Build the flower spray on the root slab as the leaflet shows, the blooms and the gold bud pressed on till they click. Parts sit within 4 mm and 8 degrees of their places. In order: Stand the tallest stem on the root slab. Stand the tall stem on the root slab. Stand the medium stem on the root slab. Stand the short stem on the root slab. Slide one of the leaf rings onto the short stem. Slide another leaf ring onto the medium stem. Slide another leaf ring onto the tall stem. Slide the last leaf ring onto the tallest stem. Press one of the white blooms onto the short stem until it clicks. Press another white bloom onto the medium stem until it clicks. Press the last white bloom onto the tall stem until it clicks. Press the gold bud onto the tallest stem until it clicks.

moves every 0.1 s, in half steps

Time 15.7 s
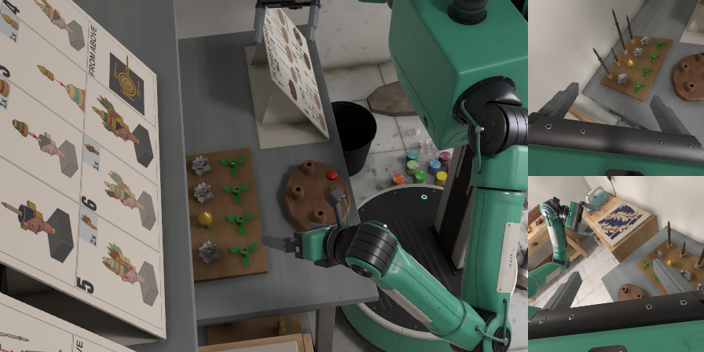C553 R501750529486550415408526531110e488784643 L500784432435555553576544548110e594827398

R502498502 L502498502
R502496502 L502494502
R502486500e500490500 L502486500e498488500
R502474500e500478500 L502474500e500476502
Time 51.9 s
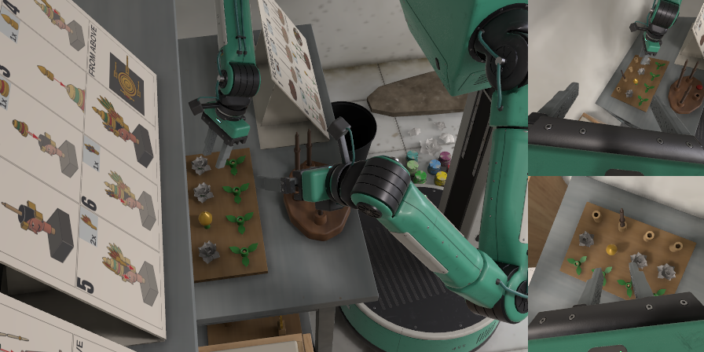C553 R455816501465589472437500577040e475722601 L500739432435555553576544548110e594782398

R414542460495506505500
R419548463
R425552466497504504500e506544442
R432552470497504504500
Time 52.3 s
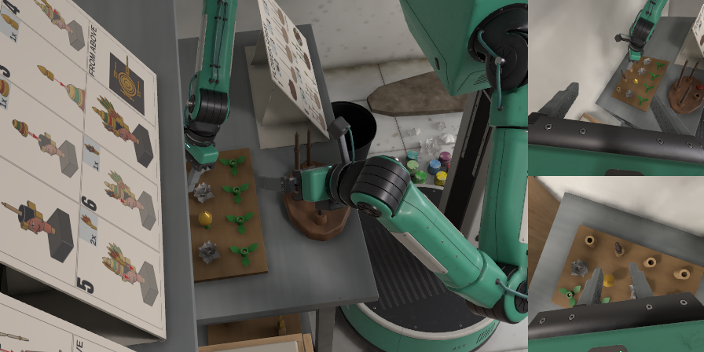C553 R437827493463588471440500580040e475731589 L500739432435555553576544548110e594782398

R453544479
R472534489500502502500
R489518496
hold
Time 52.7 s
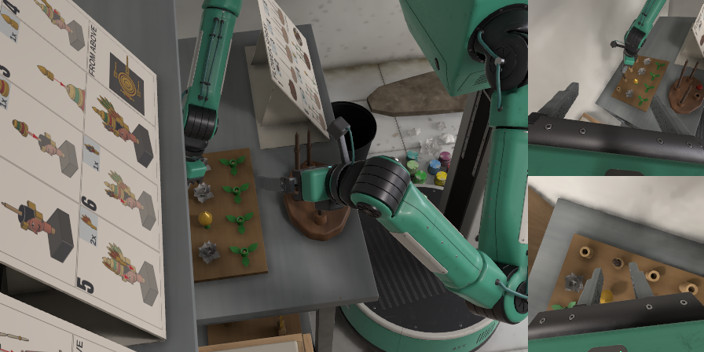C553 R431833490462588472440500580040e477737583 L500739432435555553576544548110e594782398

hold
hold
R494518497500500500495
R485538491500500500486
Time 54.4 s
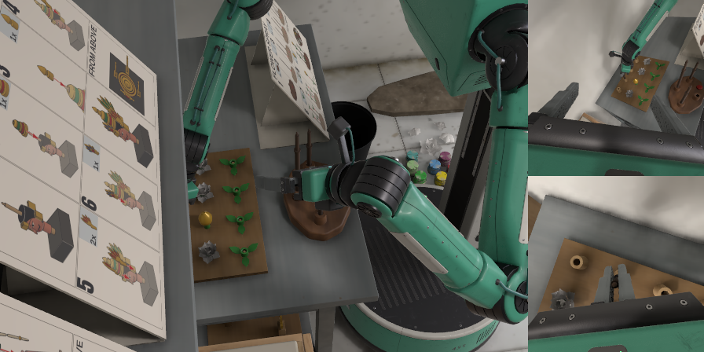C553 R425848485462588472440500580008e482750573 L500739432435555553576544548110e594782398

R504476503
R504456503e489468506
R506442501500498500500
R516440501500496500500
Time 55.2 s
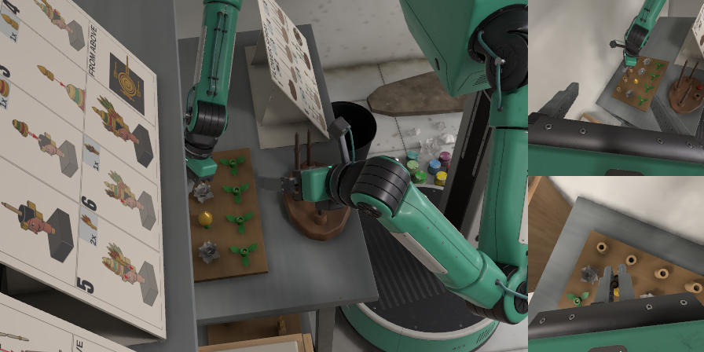C553 R441825484464588468434500575008e476733582 L500739432435555553576544548110e594782398

R591442500500488498500
R593448503500488498500
R597452505500488498500
R596454509500488500500
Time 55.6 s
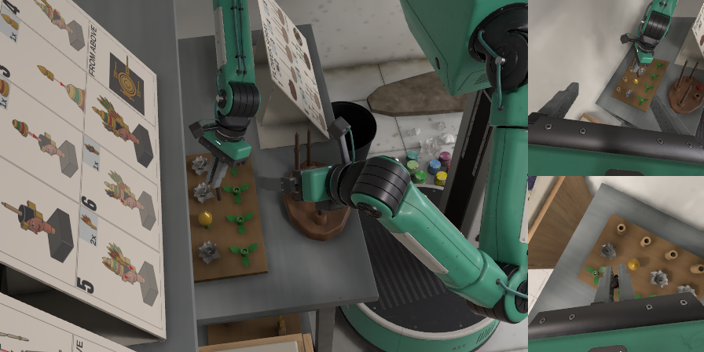C553 R461813485467588465427500569008e475723587 L500739432435555553576544548110e594782398

R598458511500488500500
R601464514500488498500
R600468518500490498500e501478504
R604474521500488500500e500482500 Le496500499
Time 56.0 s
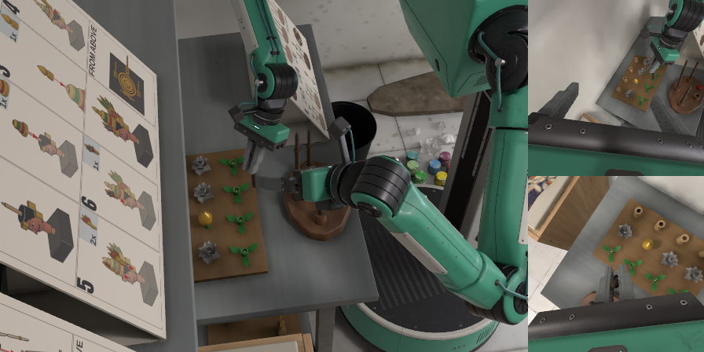C553 R482806488470588463422500562008e475718589 L500740432435555553576544548110e593782397

R604480523500488500500
R605484525500488500500
R606500531500488498500
R600506532500488498500
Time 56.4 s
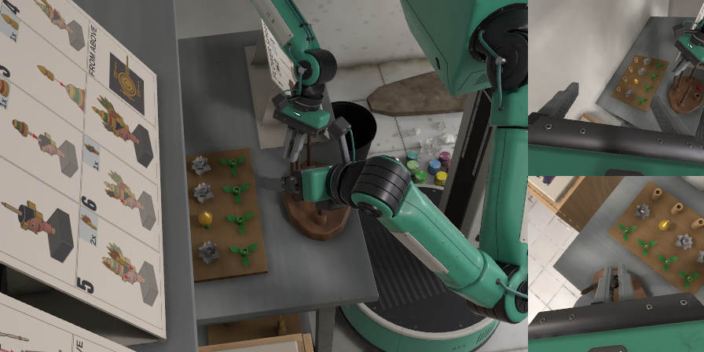C553 R505804494474588460416500555008e475717589 L500739432435555553576544548110e594782398

R598520534500488500500
R593534535500488500500
R585554536500488500500
R571568533500490500500
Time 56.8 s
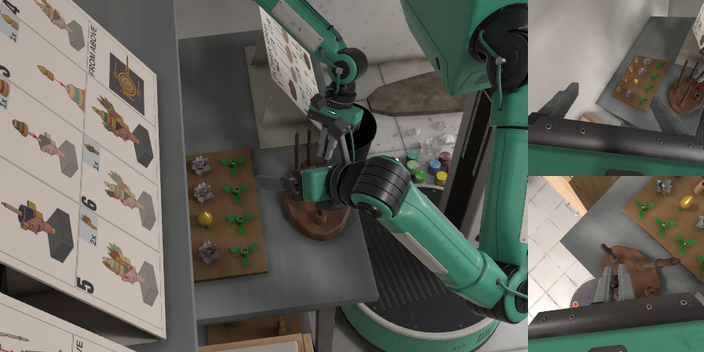C553 R524813501477588458412500547008e476727585 L500739432435555553576544548110e594782398

R552580528500492500500
R535584519500492498500
R518568511
R509546508
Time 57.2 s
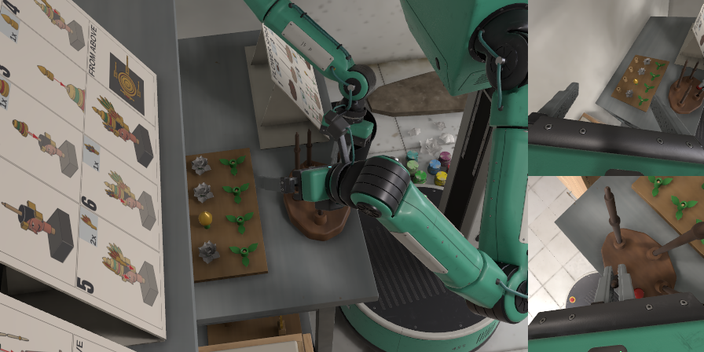C553 R530829504480588457410501543008e478742584 L500739432435555553576544548110e594782398

R503522505
hold
hold
R500498502500500502500
hold
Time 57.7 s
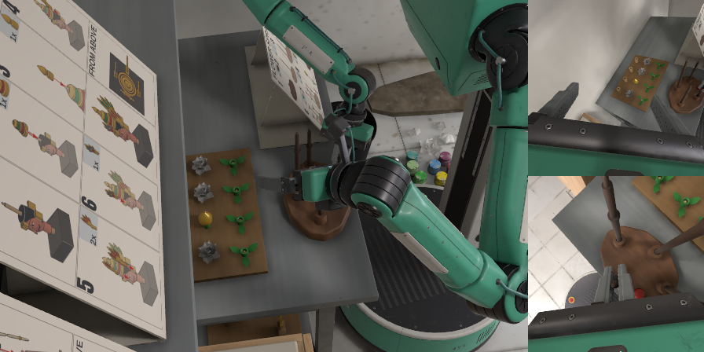C553 R530831504480588457410500543008e478744584 L500739432435555553576544548110e594782398

hold
R498506500
R496514499
R498518502
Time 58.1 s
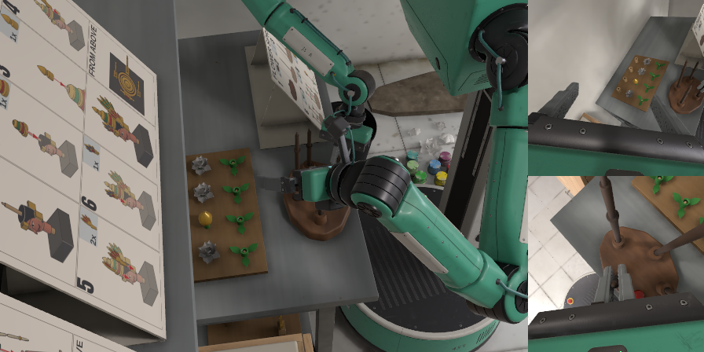C553 R530833504479588457410500543008e479745583 L500739432435555553576544548110e594782398

R500520502
R502528502
R500534502
R500532502
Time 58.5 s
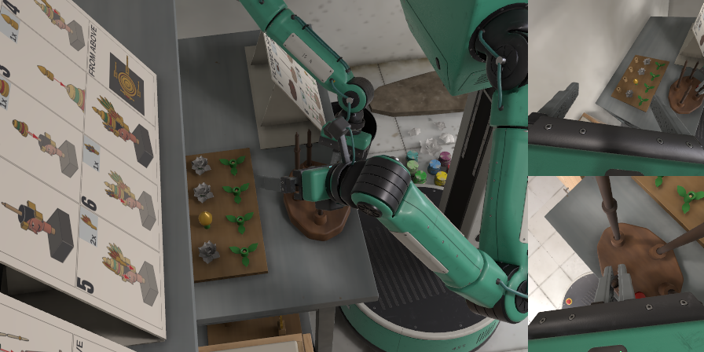C553 R529839504480588457410500543008e480749583 L500739432435555553576544548110e594782398

R502522502
R502512502
hold
hold
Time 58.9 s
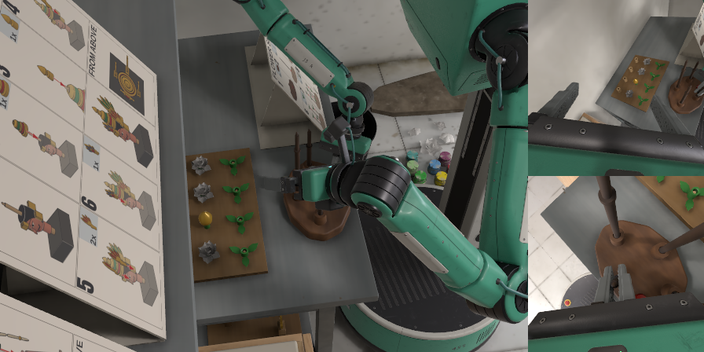C553 R530842504479588457410500543008e480751584 L500739432435555553576544548110e594782398

hold
R500500502500500500532
R500498502
hold
hold
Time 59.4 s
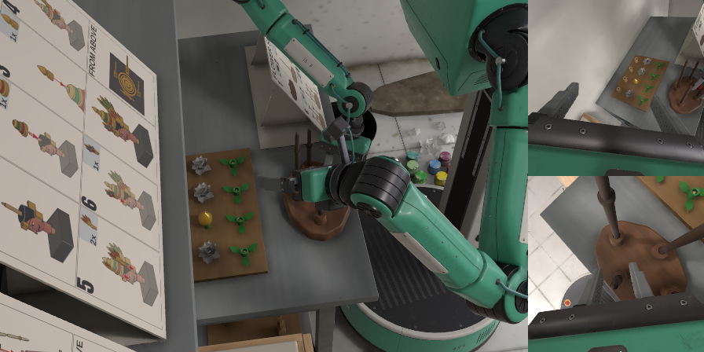C553 R529842504479588457410500543040e480751584 L500739432435555553576544548110e594782398

hold
hold
hold
hold
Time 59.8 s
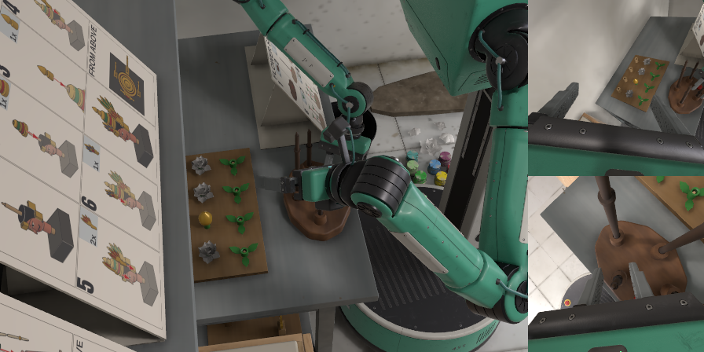C553 R529842504479588457410500543040e480751584 L500739432435555553576544548110e594782398

hold
R504476509
R507450516500502500500
R508424522500504498500
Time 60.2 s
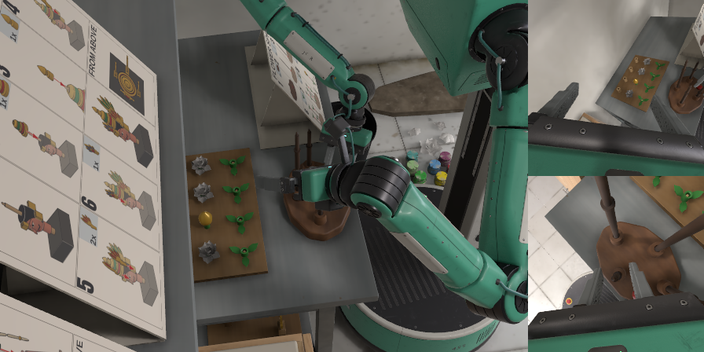C553 R530835506479588457410500544040e479748585 L500739432435555553576544548110e594782398

R506408525502504498500
R498398524502506498500
R488400520502506498500
R473402513502506498500
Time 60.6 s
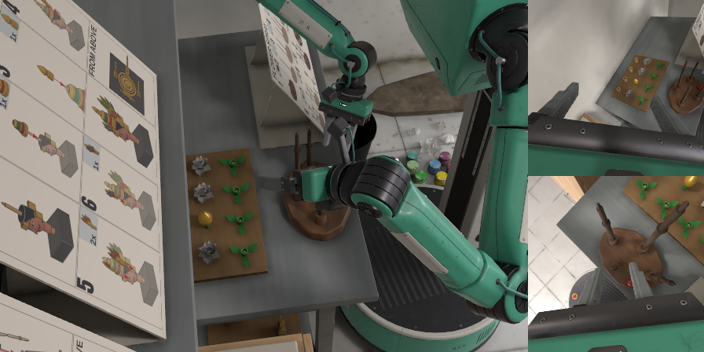C553 R528813511479589460412501548040e476732589 L500739432435555553576544548110e594782398

R460404509502506498500
R445414502502506498500
R432428496502506498500
R417448487502506498500
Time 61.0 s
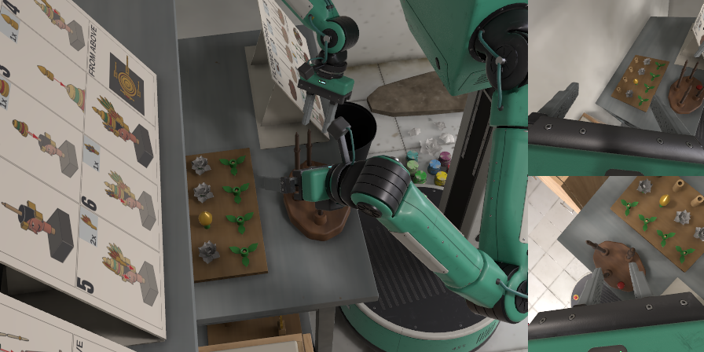C553 R515796510478590462415501552040e475712598 L500739432435555553576544548110e594782398

R408470481502506498500
R405498477502508498500
R405524477502508500500
R415548477502506500500
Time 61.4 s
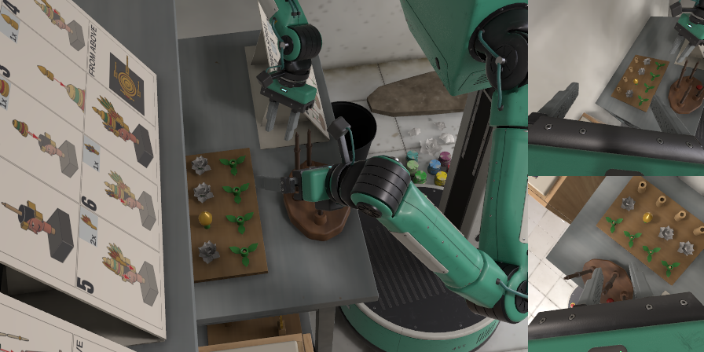C553 R494798504477591466418500557040e476707602 L500739432435555553576544548110e594782398

R427564479500506498500
R438576481500506498500
R446584484502506500500
R456590486502506500500
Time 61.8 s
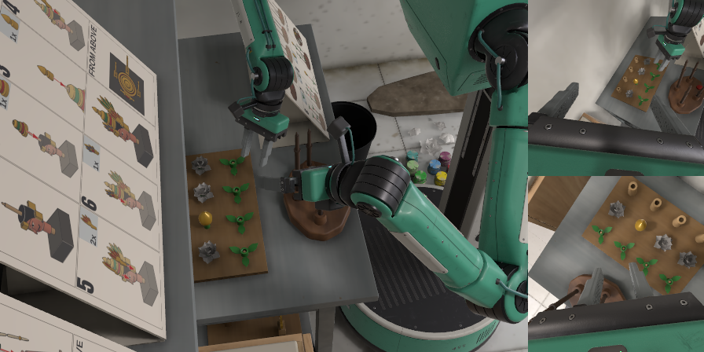C553 R480815499477592468420501560040e475717597 L500739432435555553576544548110e594782398

R466594486502506500500
R474598487502506500500
R477602490502506500500
R483600491500506500500
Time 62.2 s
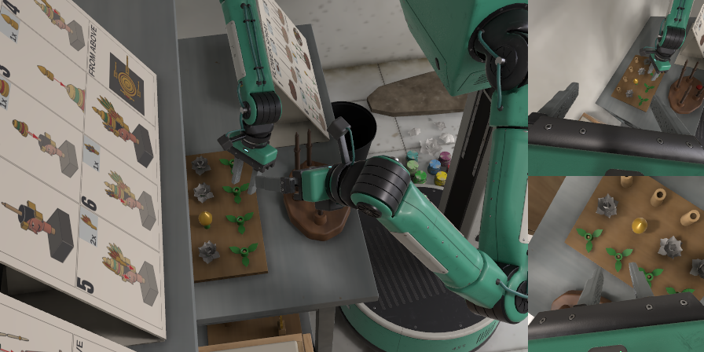C553 R474837496476593471423500564040e476732590 L500739432435555553576544548110e594782398

R489594494500504500500
R494570497
R498548498
R502522498
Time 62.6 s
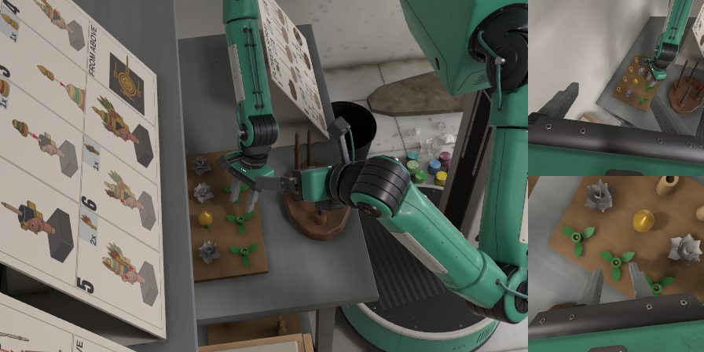C553 R472851495476593471424500565040e478744586 L500739432435555553576544548110e594782398

R504506503
hold
hold
R497526495500500500494
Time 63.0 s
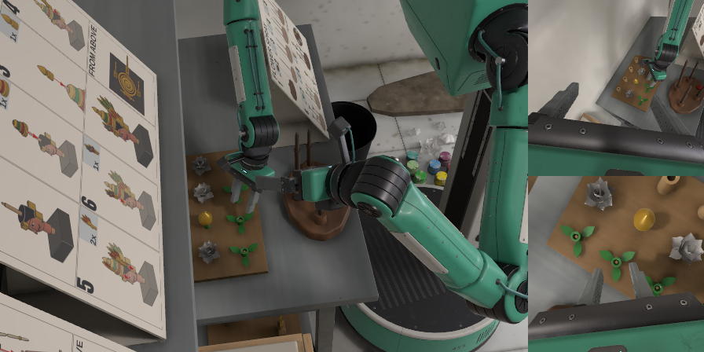C553 R472852495476593471424500565040e478744586 L500739432435555553576544548110e594782398

R492550490502500500491
R492554488
R493544493
R498524498
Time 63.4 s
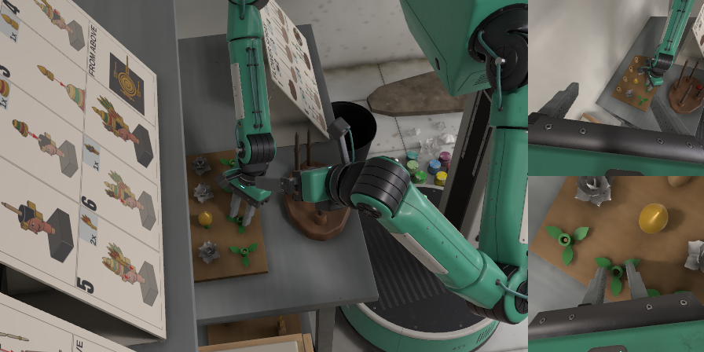C553 R470863492476593472424500565031e481752580 L500739432435555553576544548110e594782398

hold
hold
R502498502500500500469
hold
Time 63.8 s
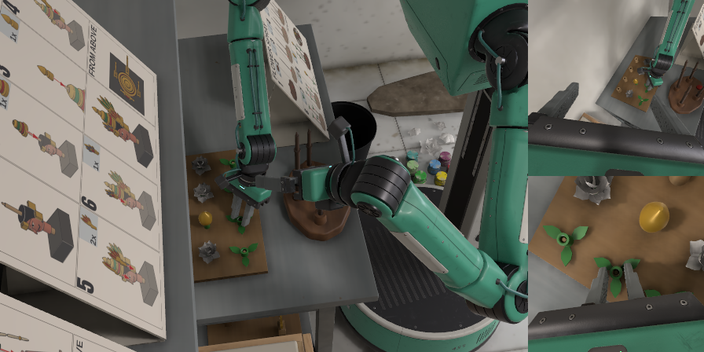C553 R470863492476593472424500565018e481753580 L500739432435555553576544548110e594782398

hold
hold
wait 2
R502476502
R502450502498502500500
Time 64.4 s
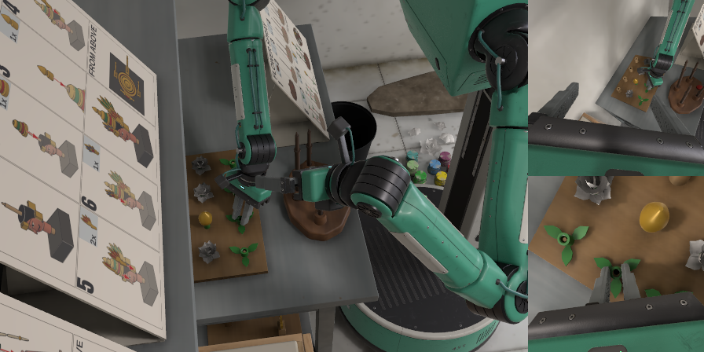C553 R470861492476593472424500565017e481752580 L500739432435555553576544548110e594782398

R504426499498506500500
R511410494500510500500
R521400487500512500500
R529398483500514500500e490440490
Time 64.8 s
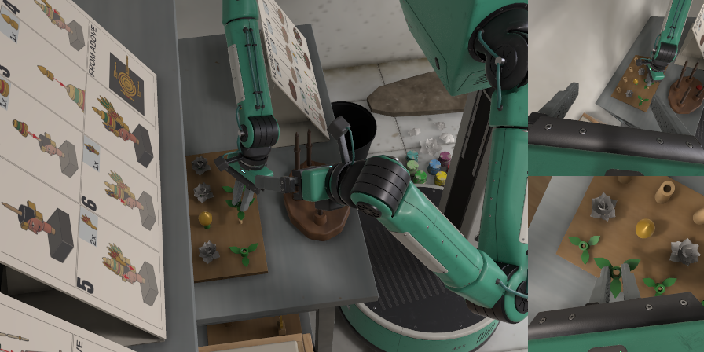C553 R472843491474593473428500570017e478741583 L500739432435555553576544548110e594782398

R538398478500516500500
R547400476500516500500
R555406479500514500500
R562408481500514500500
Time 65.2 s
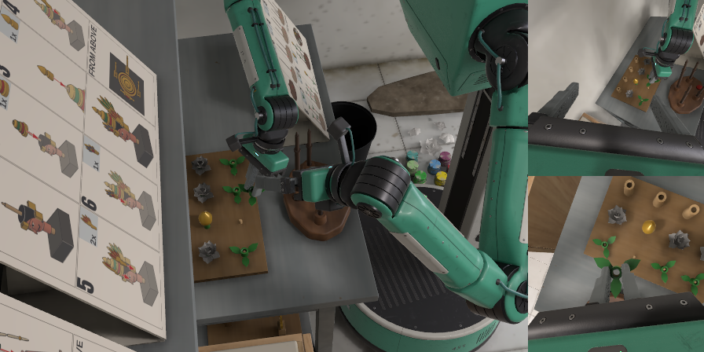C553 R482822486471593476437500578017e476729580 L500739432435555553576544548110e594782398

R568414486500514500500
R575418491502514500500
R582426498500514498500e508458465
R588434510500514498500e507466471
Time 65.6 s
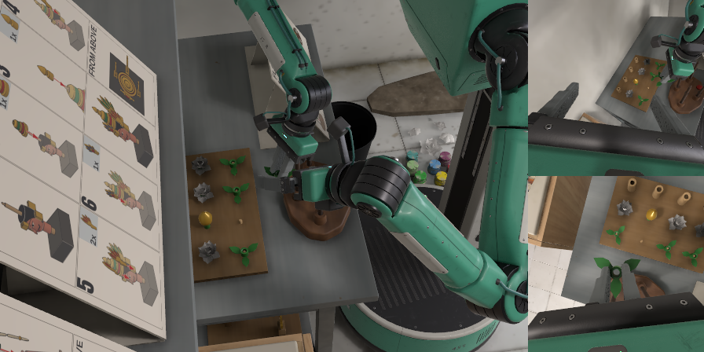C553 R498804483469593479446500584017e477719573 L500739432435555553576544548110e594782398

R591448525500514500500e507474475
R595466539500516500500
R590492555500516500500
R581518567502514500500
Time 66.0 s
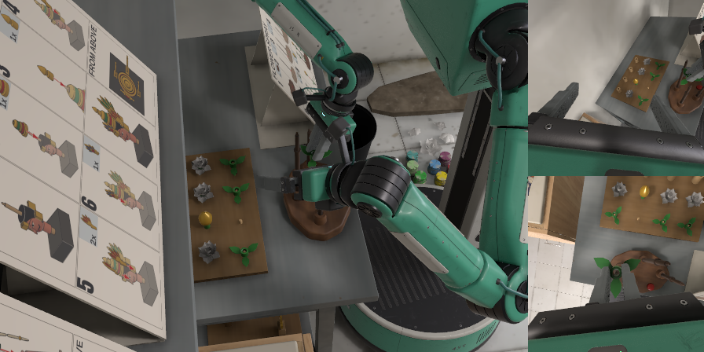C553 R518797491466593483456500590017e479716568 L500739432435555553576544548110e594781398

R567546569500514500500
R551570564500514500500
R536586551500512498500
R522590538500510498500
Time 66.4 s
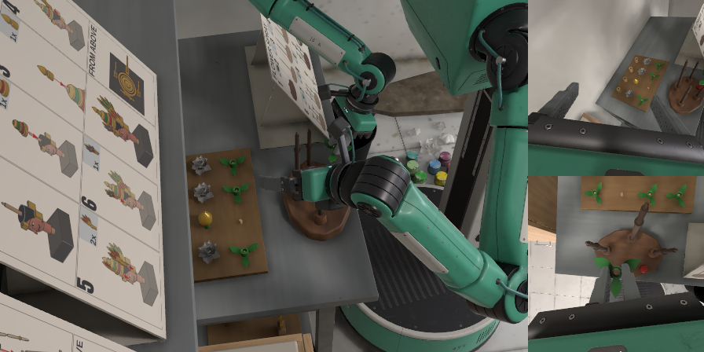C553 R529811504465593486465500594017e480728566 L500739432435555553576544548110e594781398

R512574523
R506550511
R503524505
R502506502
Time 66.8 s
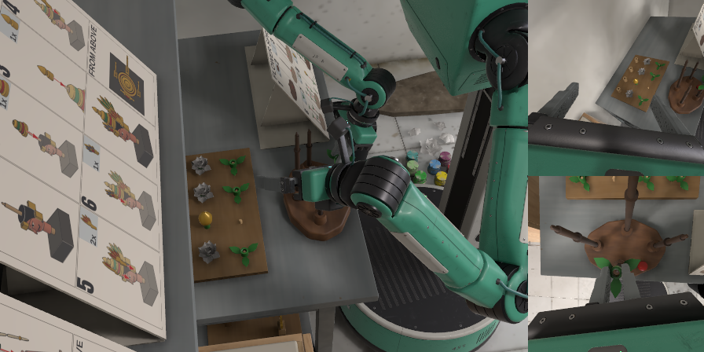C553 R530823507465593487467501594017e481737566 L500739432435555553576544548110e594781398

hold
hold
R502508502502500502500
R503516505
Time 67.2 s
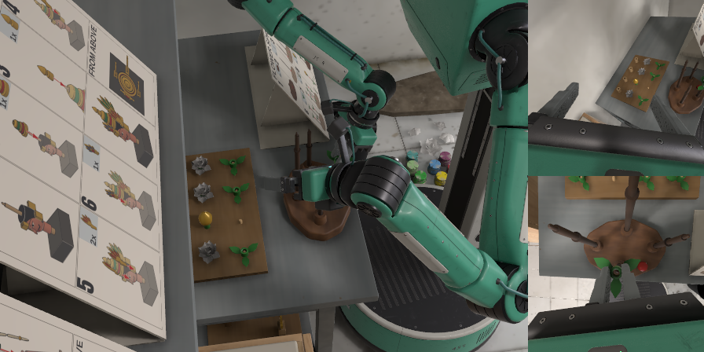C553 R530824507464593488467500594017e481737566 L500739432435555553576544548110e594781398

R504518503
R502518502
R502520502
R502520502
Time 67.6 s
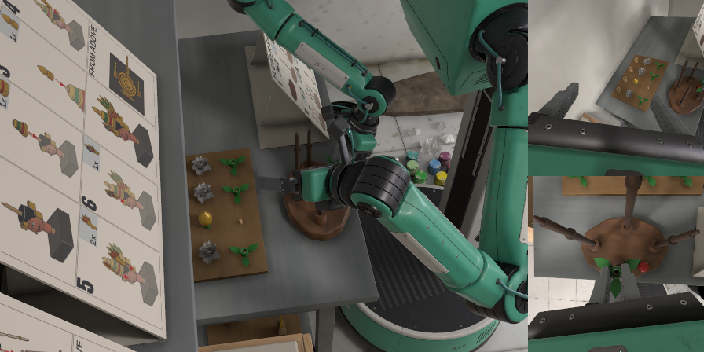C553 R530829507464593488467499594017e482740565 L500739432435555553576544548110e594781398

R502526502
R502534502
R501542504
R501542504
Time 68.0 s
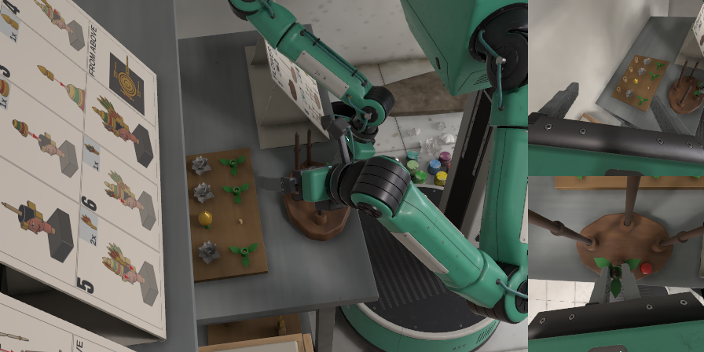C553 R530837507464593488467499594017e483745565 L500739432435555553576544548110e594781398

R504534503
R502524502
R502512502
hold
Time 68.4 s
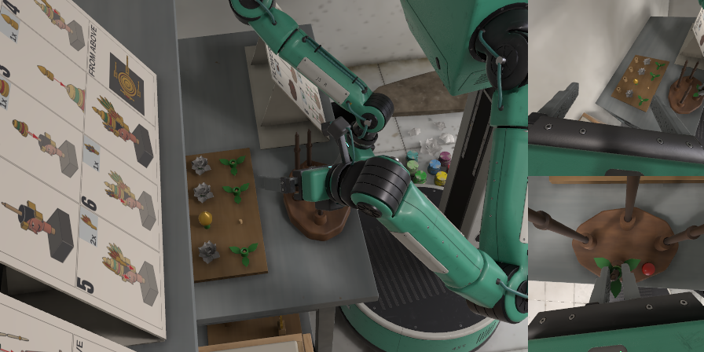C553 R531841507464593488467500594017e484749565 L500739432435555553576544548110e594781398

hold
R500496502500502500514
R500494502
R500494502
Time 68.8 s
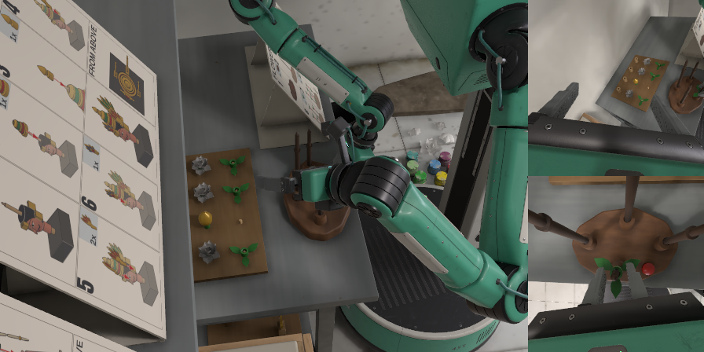C553 R530841507464593488468499595031e484749565 L500739432435555553576544548110e594781398

R502496502
hold
hold
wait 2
R504476503
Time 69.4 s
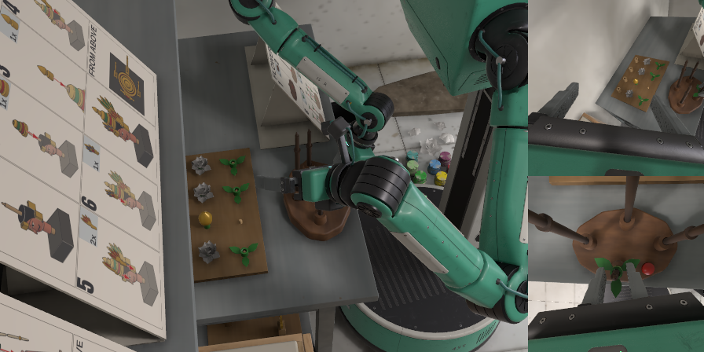C553 R531840507464593488468499595031e484749565 L500739432435555553576544548110e594781398

R507448505
R508422510500498500500
R505408517500496500500
R495404530
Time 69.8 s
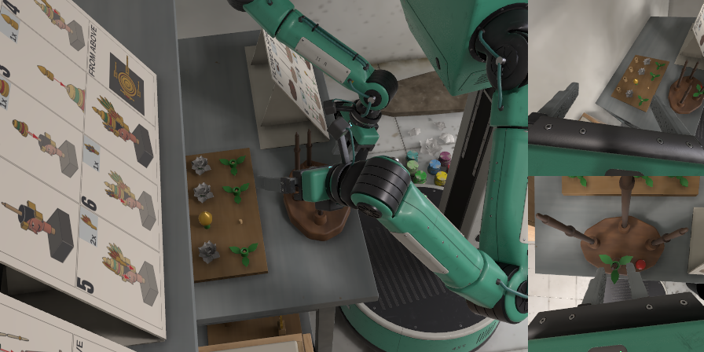C553 R531823510465593487466500594031e481739566 L500739432435555553576544548110e594781398

R480410541500496500500
R464422551
R451432558500496500503
R434452559500496500500
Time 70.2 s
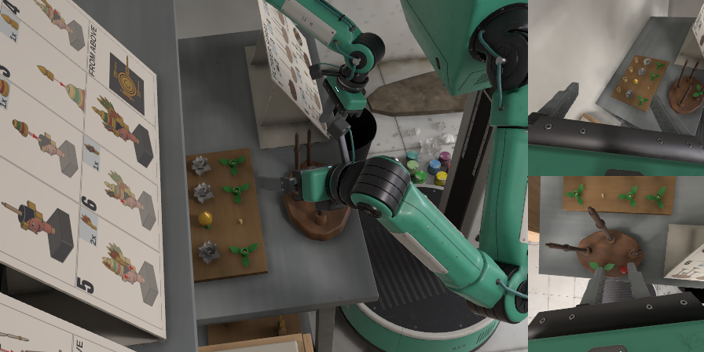C553 R522807521465593486463500593034e476724581 L500739432435555553576544548110e594781398

R421472555500496500500
R411494543
R406512528500496500500
R408530514e505490560
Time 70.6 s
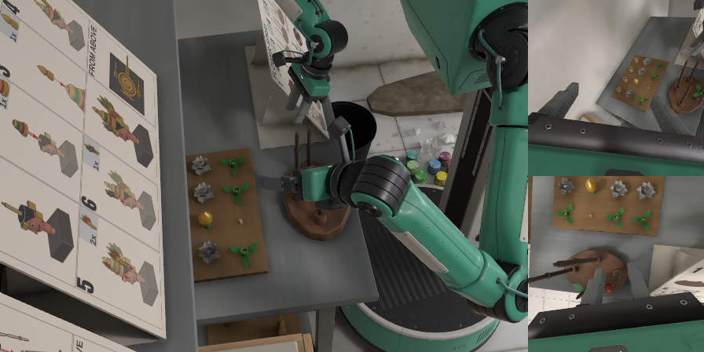C553 R503807528466593485461500592034e475715604 L500739432435555553576544548110e594781398

R412542502500496500504
R418554491500496500500
R424562484500496500504
R431570477
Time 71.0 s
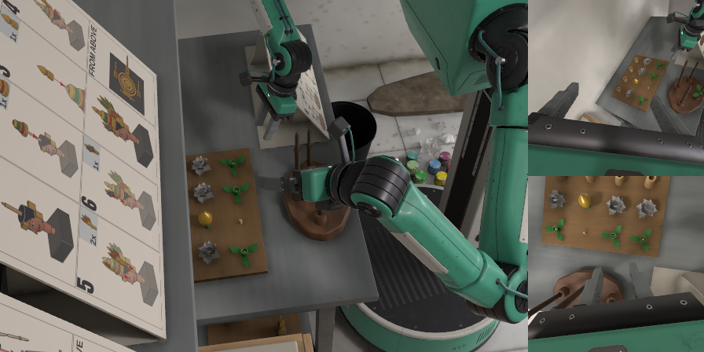C553 R484820526467593485458500591040e476718608 L500739432435555553576544548110e594782398

R439574475498496502500
R446580474
R456584476500496500500
R465586478500496500500e506576479
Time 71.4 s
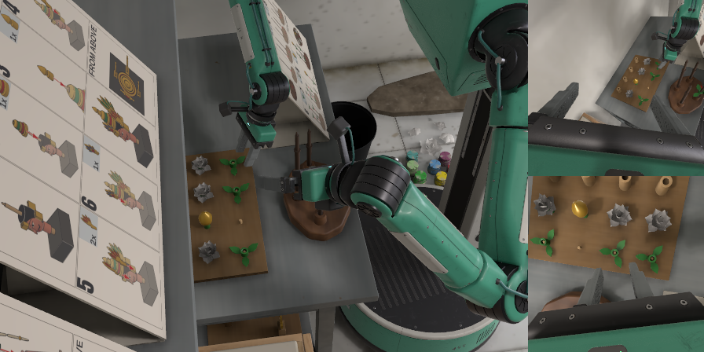C553 R473838520467593484455500589040e475729602 L500739432435555553576544548110e594782398

R475582481e511584486
R486566489
R495544495
R500522498
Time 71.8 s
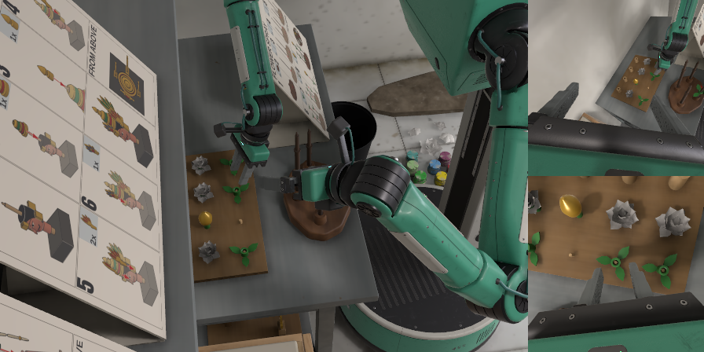C553 R469851517467593484455500589040e477742600 L500739432435555553576544548110e594782398

hold
hold
hold
R494524497500500500494
R489550494500500500491
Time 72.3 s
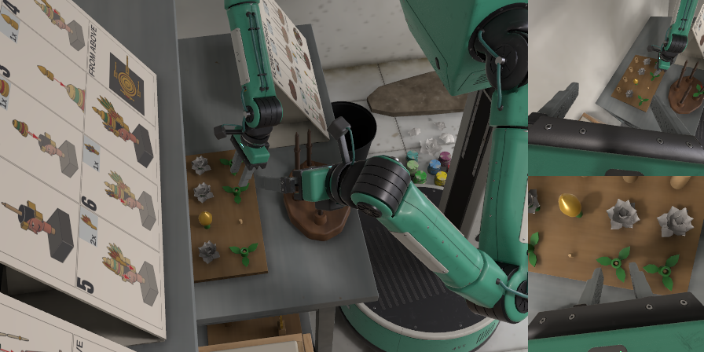C553 R469853517467593483455500589034e478744599 L500739432435555553576544548110e594782398

R491556494
R491544496
R496524499
hold
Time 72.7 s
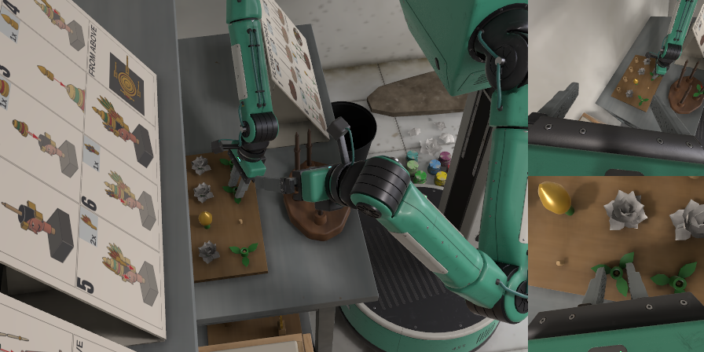C553 R467863515467593484455500589031e479751595 L500739432435555553576544548110e594782398

hold
R502498502500500502469
hold
hold
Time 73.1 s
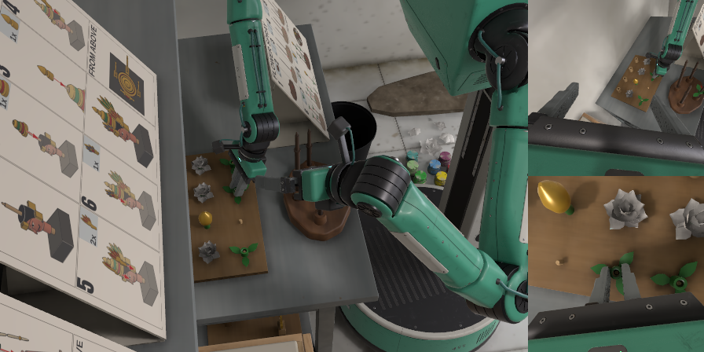C553 R467863515466593483455500589018e479751595 L500739432435555553576544548110e594782398

hold
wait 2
R502476502
R502454502
R503432505500508500500
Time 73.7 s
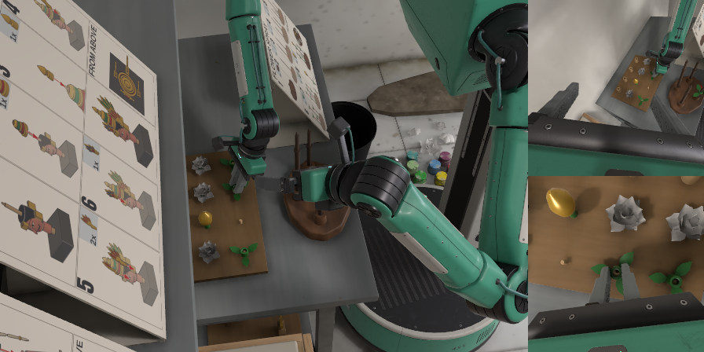C553 R467858515466593483455500589017e479748596 L500739432435555553576544548110e594782398

R507416507498516500500
R514406515498518500500e488444520
R518402522500520500500
R528402525500522498500
